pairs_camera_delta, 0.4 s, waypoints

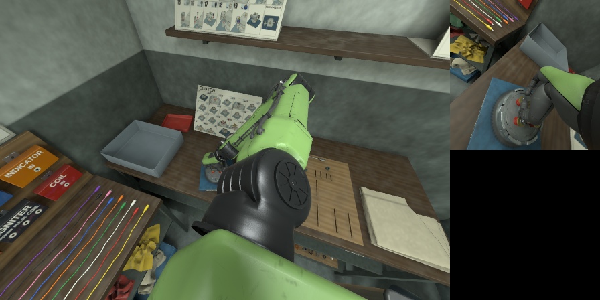R -64 100 775, 10 58 81, -95 -19 26, 5, tips 18 32 107, 18 61 108, 7 44 74, -10 40 66. Base. Head -66 52. Camera 768, 0 -61 -79

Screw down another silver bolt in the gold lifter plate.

position x=+0 y=+0 z=+1 rotation rx=+0.0 ry=+0.1 rz=+0.1 grip=-5 thumb thumb_x=+0 thumb_y=+5 thumb_z=+0 index index_x=+1 index_y=-5 index_z=+0 middle middle_x=+0 middle_y=+0 middle_z=+0 ring ring_x=+0 ring_y=+0 ring_z=+0 | base forward=+0 left=+0 turn_left=+0.0
